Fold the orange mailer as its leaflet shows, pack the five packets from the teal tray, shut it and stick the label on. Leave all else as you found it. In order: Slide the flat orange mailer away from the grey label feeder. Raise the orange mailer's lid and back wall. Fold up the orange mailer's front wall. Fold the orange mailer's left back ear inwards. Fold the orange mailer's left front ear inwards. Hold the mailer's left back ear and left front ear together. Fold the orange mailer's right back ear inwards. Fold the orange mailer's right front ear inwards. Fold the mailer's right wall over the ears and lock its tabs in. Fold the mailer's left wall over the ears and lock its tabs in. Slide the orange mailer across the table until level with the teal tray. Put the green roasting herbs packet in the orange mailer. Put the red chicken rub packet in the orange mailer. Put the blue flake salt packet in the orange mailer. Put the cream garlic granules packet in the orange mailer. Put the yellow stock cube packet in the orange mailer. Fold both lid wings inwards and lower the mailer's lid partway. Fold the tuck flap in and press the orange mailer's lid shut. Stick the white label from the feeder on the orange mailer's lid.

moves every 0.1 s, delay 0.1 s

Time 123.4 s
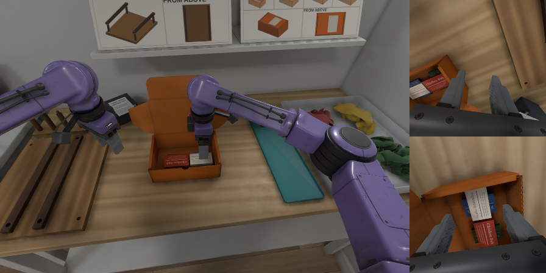C546 R501617357499600503502503400083e574573313 L435602341499600509413495549043e383557271 E493546

R551490503503522503500e547494488
R553497505504523503500e547498485
R550499507504524503500e545500482
R547501510505524503500e538500483
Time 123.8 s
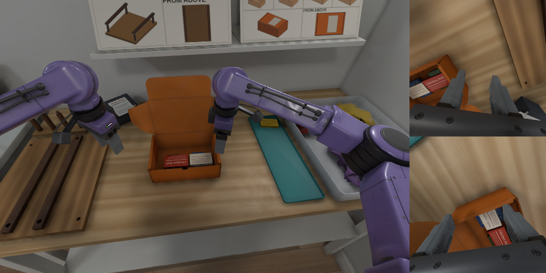C546 R516614358496600508480507402083e586571309 L434602341499600509413495549043e383557271 E493546

R543501514505524504500e531503485
R540501518504523504500
R537503522504523503500
R534504524504523503500
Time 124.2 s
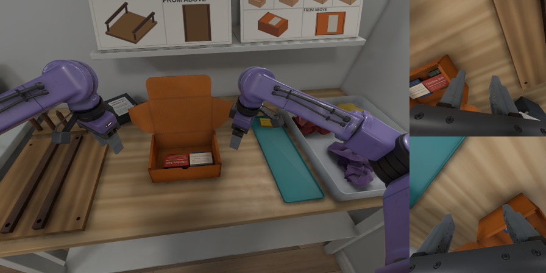C546 R531614363495599514453510412083e598571304 L435601341499600509413495549043e383557271 E493546

R530504527505523503500
R528503529505523503500
R527504531505523503500e503504499
R526504532505523504500e500504500
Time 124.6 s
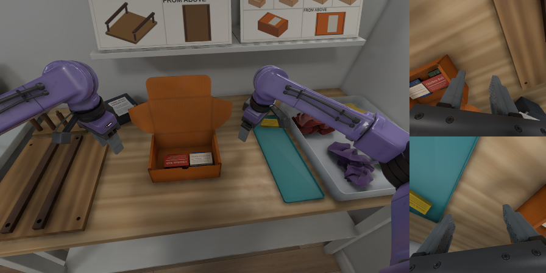C546 R541615372496598521431512429083e602571302 L435602341499600509413495549043e383557271 E493546

R525504532505523504500e500504501
R525504533506523503500e498502502
R525504532506523503500e496501503
R525504532506523503500e495501504
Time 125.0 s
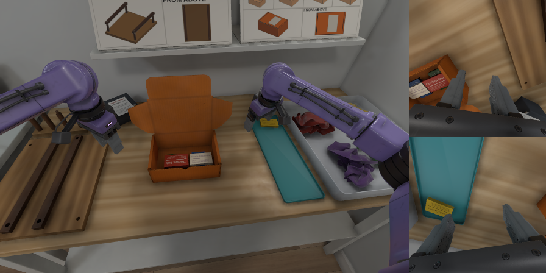C546 R550617383499596527414512451083e601572302 L434601341499600509413495549043e383557271 E493546

R526503532505523503500e493501505
R526503533505523504500e490502506
R525504533505523503500e488502507
R525504532506523503500e486502508 Le500501501
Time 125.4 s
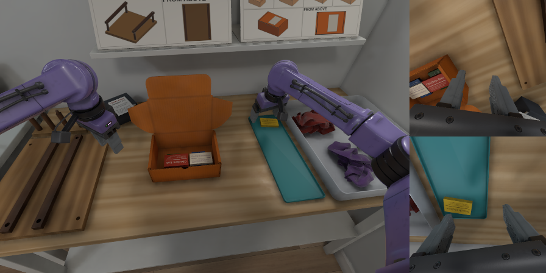C546 R559618395503595532403511477083e598572303 L434601341499600509413495549043e383556271 E493546

R525504532506523503500e484503508
R525503530506522503500
R517503521504515502500
R509501511502508501500
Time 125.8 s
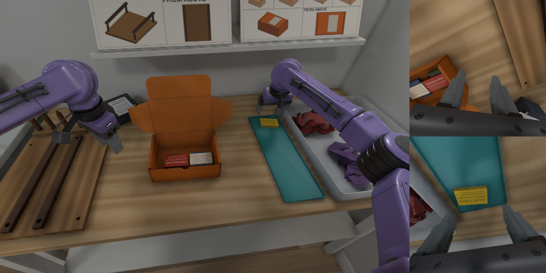C546 R567620405509593536400508504083e593573306 L435601341499600509413495549043e383557271 E493546

hold
hold
hold
hold
R502517500501499503505
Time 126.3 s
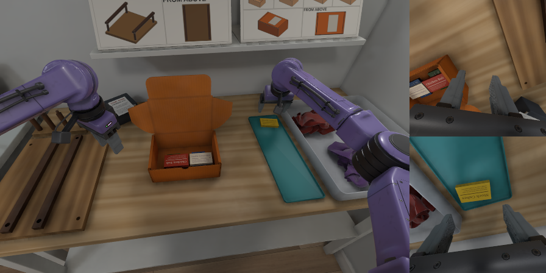C546 R569620407510593537401507508083e591573307 L435601341499600509413495549043e383557271 E493546

R505532500501499505500
R507542500501499506497
R506538500501499505500
R503532500
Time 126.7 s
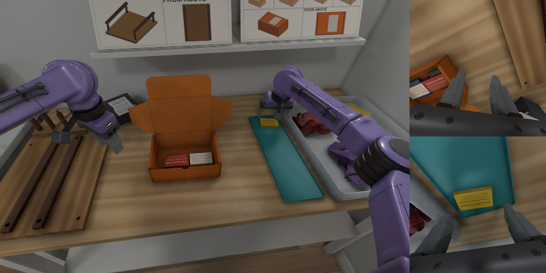C546 R570628407505593537400503507084e593576306 L435601341499600509413495549043e383557271 E493546

R501526499
R499516500
hold
R500502500
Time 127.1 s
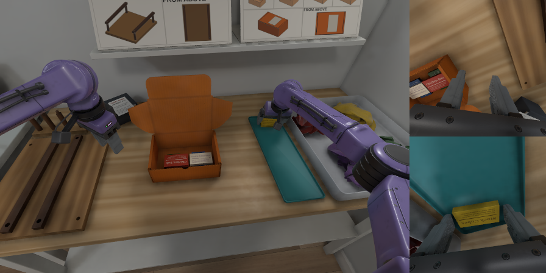C546 R571638407503592538400500507084e593580306 L435601341499600509413495549043e383557271 E493546

R500500500500500500477
hold
R500500500
hold
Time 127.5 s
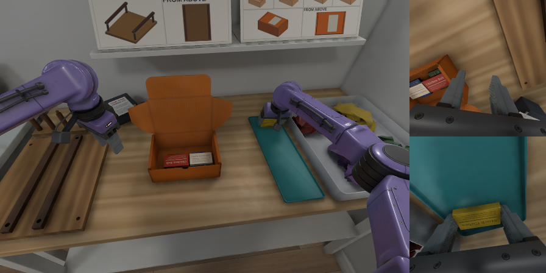C546 R571638407503592538400500507074e593580306 L435601341499600509413495549043e383557271 E493546

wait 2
R496480495e506496497
R490461488e512489495
R478456475500498500500
R469466462500497500500
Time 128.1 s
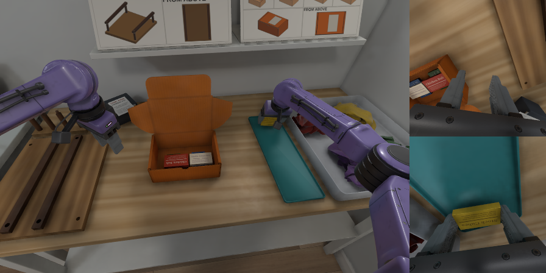C546 R569633405503592538400500507074e595579305 L434601341499600509413495549043e383557270 E493546

R461477453499496500500
R458482450499496500500e520491487
R457483449499496500500e515493489 Le500497499
R456484448499496500500e511494492
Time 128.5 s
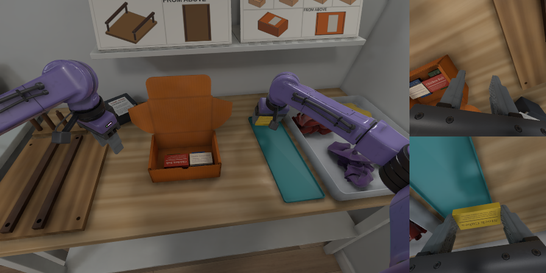C546 R558623392501592539400500503074e603574300 L434601341499600509413495549043e383557271 E493546

R456483448499496500500e507493495
R455484449499496500500
R453486452499496500500
R449487456499496500500
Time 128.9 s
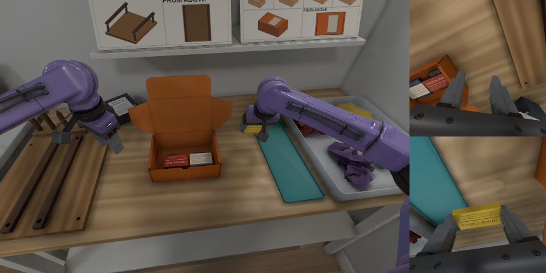C546 R543618375500592539400500498074e606572298 L435601341499600509413495549043e383557271 E493546

R443490463e479492515
R439492469499497500500
R435496478
R434498484500498501500e454491523
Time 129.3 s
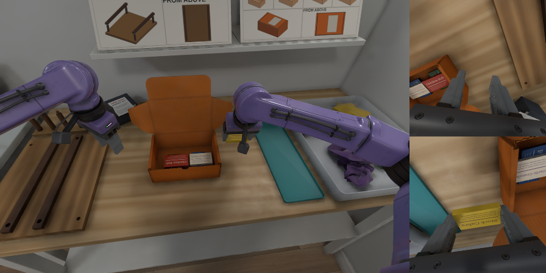C546 R525614362498592538400500495074e600569303 L435602341499600509413495549043e383557271 E493546

R433500488500498501500e449495522
R432500489e447498519
R432499490500498500500e443497516
R433502490e441497512
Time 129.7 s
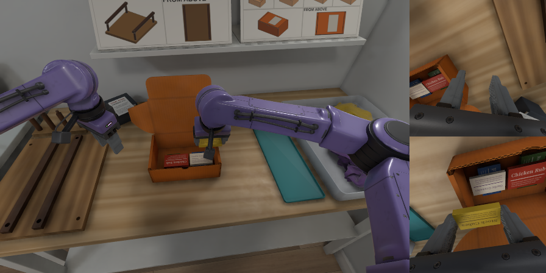C546 R502613357497593538400500493074e583566310 L435601341499600509413495549043e383556271 E493546

R437510491501498500500e444502508
R444521492e452509504
R462537495e468518502
R481547497e483524502
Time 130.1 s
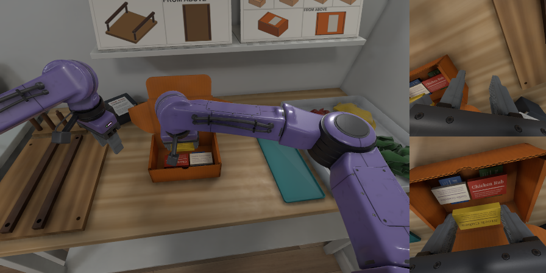C546 R481616354498593538400501491074e564566314 L435601341499600509413495549043e383556271 E493546

R494545499e496524500
R500535500500499501514
R501520500500499501512
hold
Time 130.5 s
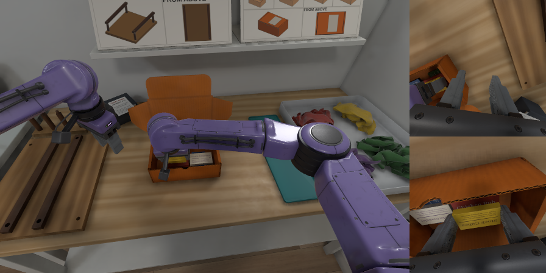C546 R475630353497592538400500491075e559574314 L435601341499600509413495549043e383556271 E493546

R500503500
R500497500
R501478500
R503457500500500500460e504480500
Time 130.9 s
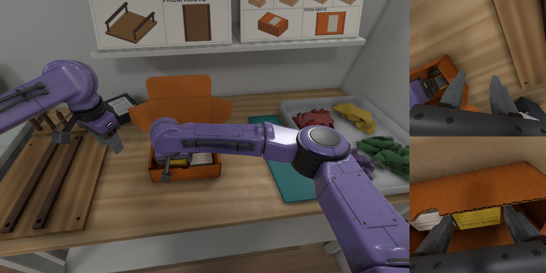C546 R475633353496592538400500490086e559575314 L435601341499600509413495549043e383556271 E493546

R514446502499499500460e515474499
R529450503499498499486e528478498
R546467506498496498500e543487496
R558483508497495498500e553495493
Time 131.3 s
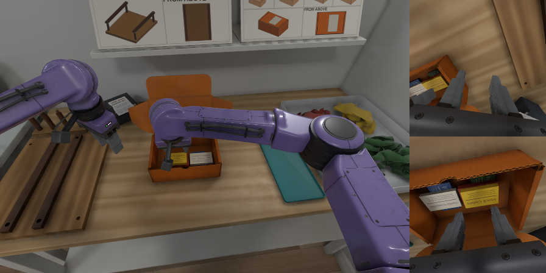C546 R479617354496593538401500489042e564567314 L435601341499600509413495549043e384556271 E493546

R566495509497494498500e556503490
R568499508497494498500e557507486
R569500508497494498500e556508482
R568500508496493497500e552506479
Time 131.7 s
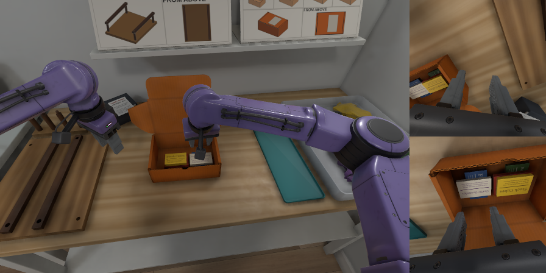C546 R499613356495594535402501482042e582567311 L435601341499600509413495549043e383557271 E493546

R566498505495491496500e548504477
R561494502494488496500e540503478
R549489497492484495500
R536486493491481494500
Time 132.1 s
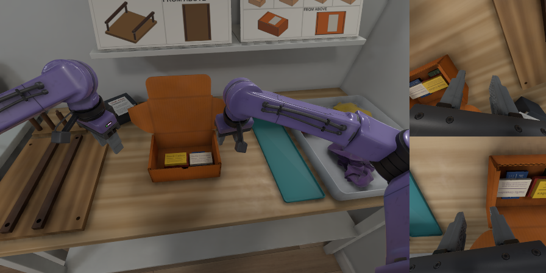C546 R522612358495595530404503472042e599569303 L434601341499600509413495549043e383556271 E493546

R524484489490480493500
R517482488490479493500
R512482487490479493500
R510483487491480494500e497492501
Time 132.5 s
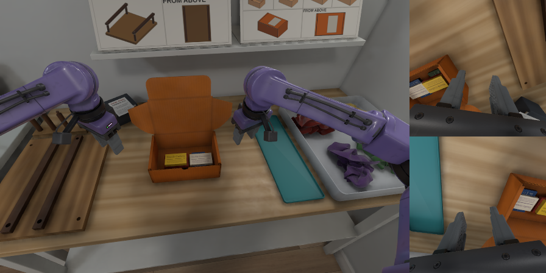C546 R532608355496598518413506451042e604567300 L435602341499600509413495549043e383557271 E493546

R506488490493486496500
R503493495
hold
hold
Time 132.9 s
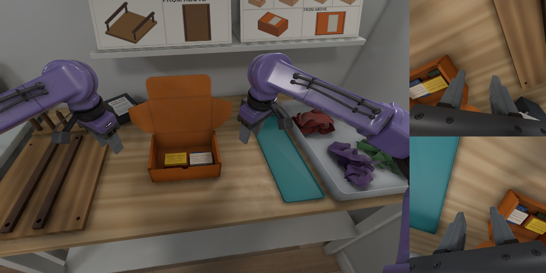C546 R534602352498600510424505436042e603564300 L434601341499600509413495549043e383556271 E493546

hold
R500499506500493501500
R500498513499486502500 L500500501500501500500
R499497518499480503500 L499499507500507499500
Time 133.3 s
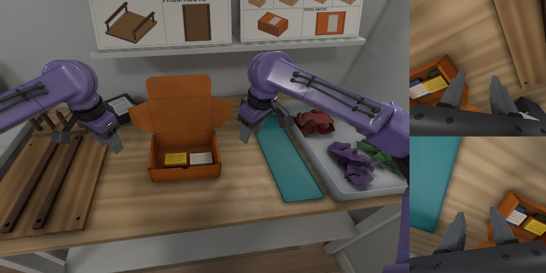C546 R534602353498600509426504432042e603564300 L435601341499600509413495549043e383556271 E493546

R499496520499479504500 L498498514500515497500
R499496519499478504500e491510507 L497497519500521496500
R499496519499478504500 L497496521500523495500
R500496519500478504500 L497496521500523495500
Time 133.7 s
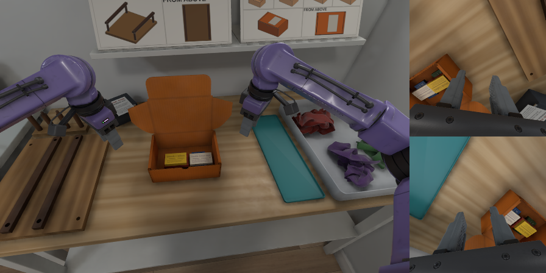C546 R534601359491599506445500416042e600567302 L434601345504600508423498563043e384558272 E493546

R500497519500479504500 L497496522500523495500e509509512
R500497519500479504500 L497497521500523496500e511510514
R499496519499479504500 L497497521500523496500
R500496519499479504500 L497497521501523496500
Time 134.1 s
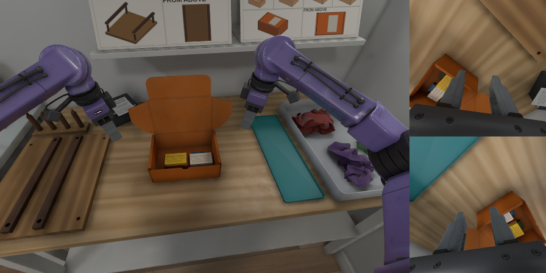C546 R534600366486599502469497405042e596569305 L433599353511599505443502582043e387560276 E493546

R500496518499478504500 L496497521501523496500
R500496519500478504500 L497496521501523495500
R498496521500479504500 L498497522500523496500
R490499527500483503500e463500513 L503499530500520496500
